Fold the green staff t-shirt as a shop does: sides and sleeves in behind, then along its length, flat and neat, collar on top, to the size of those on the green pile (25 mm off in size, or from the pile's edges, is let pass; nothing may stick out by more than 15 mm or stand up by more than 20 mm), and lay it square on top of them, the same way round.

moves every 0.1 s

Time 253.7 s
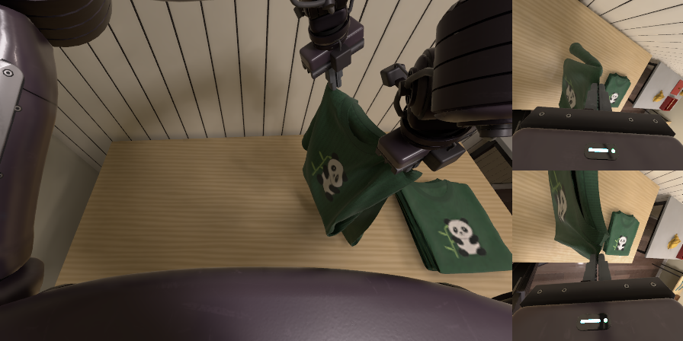C558 R570583303539591515585458532003e601493257 L548583360539591514585459532002e460511298 E500558

R501504495499506501500 L514504499500506500500
R501504495500505501500 L511503498500505500500
R501503496500505500500 L509503498500505500500
R500501497500503500500 L506502498
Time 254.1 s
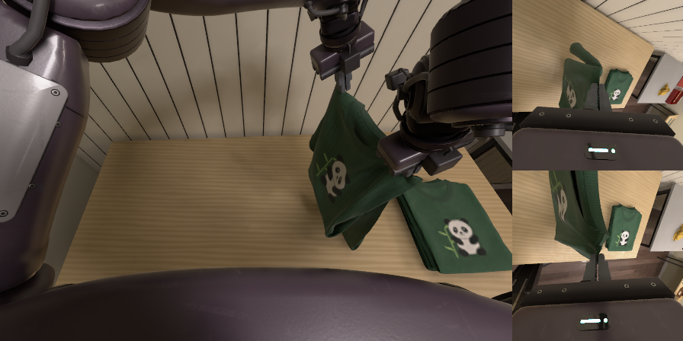C558 R571585301539591511588459525003e601494258 L554585360539591511588459525002e467514297 E500558

R499500497500502500500 L502500498500502500500
L500499499
hold
hold
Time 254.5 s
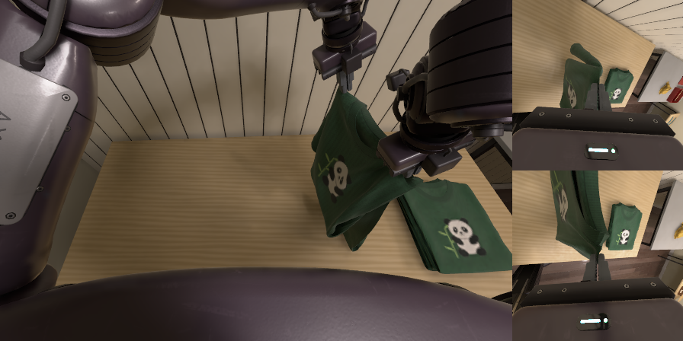C558 R571585301539591510588459524003e602494258 L555585360540591510588459524002e469515297 E500558

L498499498
hold
hold
R497499499 L497499498
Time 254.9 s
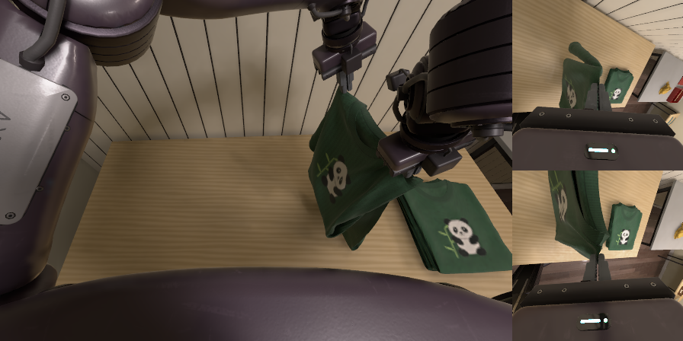C558 R571585301539591510588459524003e602494258 L555585360540591510588459524002e469515297 E500558

hold
hold
R498498498
hold
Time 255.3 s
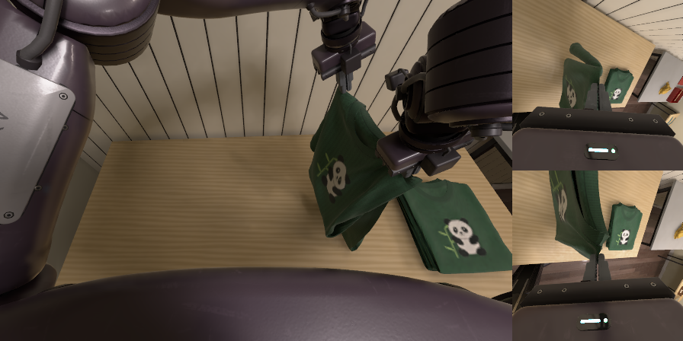C558 R571585301539591510588459524003e601494258 L554585360540591510588459524002e468515297 E500558

hold
hold
L498499498
hold
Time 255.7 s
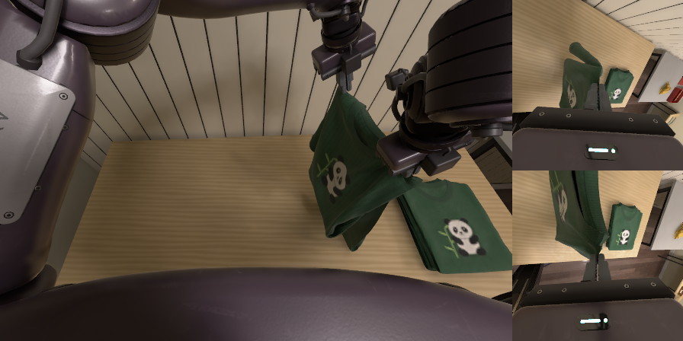C558 R571585301539591511588459524003e601494258 L554585360540591510588459524002e468515297 E500558

hold
hold
hold
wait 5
R498503498e498502499 L498502498e504505499
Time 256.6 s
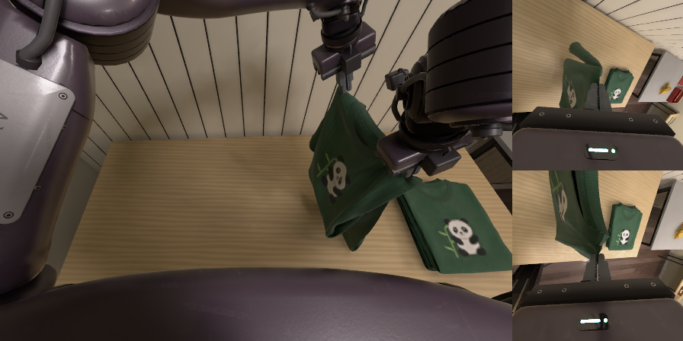C558 R570585301539591511588459524003e601494258 L554585360540591510588459524002e468515297 E500558

R499510498e498509499 L498509498e504512499
R499516499e499518501 L498517498e504520500
R499522499e500522503 L498523498e503525501
R499526499e500523505 L499527499e503527502
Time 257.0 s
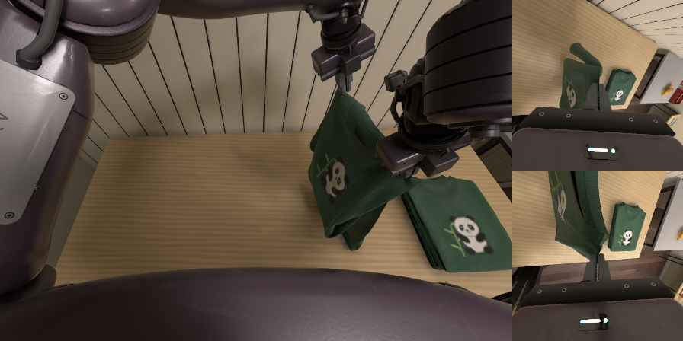C558 R571586301539591511588459524003e601492258 L554586360539591510588459524002e468513297 E500558

R499523499e500522504 L499523499e503525501
R498520498e500521502 L498520498e503524500
R498519498e500521501 L498519498e503523500
R498519497e500521501 L498518498e504523500
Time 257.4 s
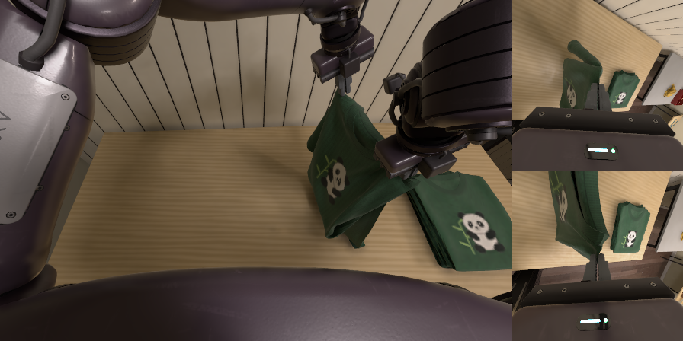C558 R571587301539591511588459524003e601492259 L554587360540591510588459524002e468514297 E500558

R498519498e500521502 L498518498e504524500
R499518499e500521501 L498518498e503523500
R499513499e500520498 L498514499e504521499
R499506499e500512498 L498506499e504513499
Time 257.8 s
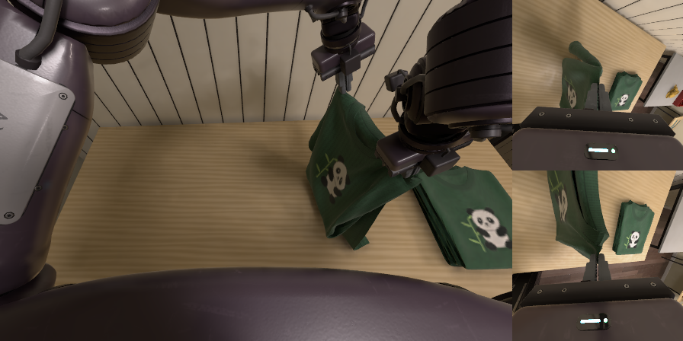C558 R571585301539591510588459524003e601493258 L554585360540591510588459524002e468514297 E500558

R498500498 Le504506500
hold
hold
R499500499
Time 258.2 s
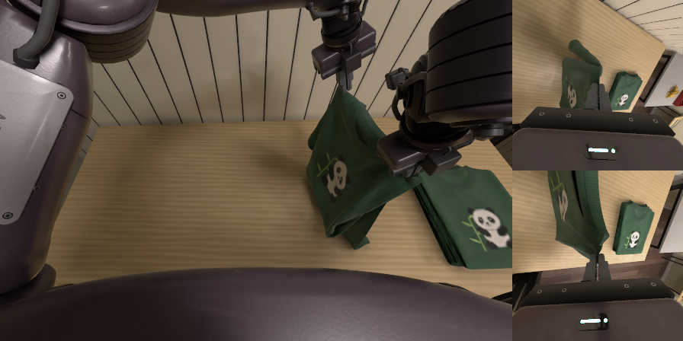C558 R570585301539591511588459524003e601493258 L554585360540591510588459524002e468514297 E500558

L499500499
hold
hold
R497500498 L497500498
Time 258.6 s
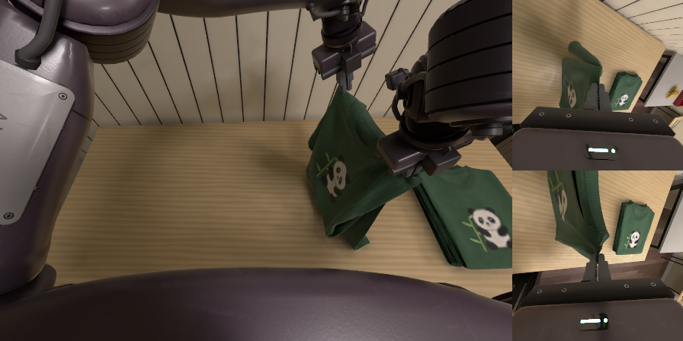C558 R570585301539591510588459524003e601493258 L554585360540591510588459524002e468514297 E500558

R495502498501501500500 L496502498501501501500
R493505498500502500500 L495505498501502501500
R490508498500502500500 L495508499500502500500
R487511498500503501500 L493511500500502500500
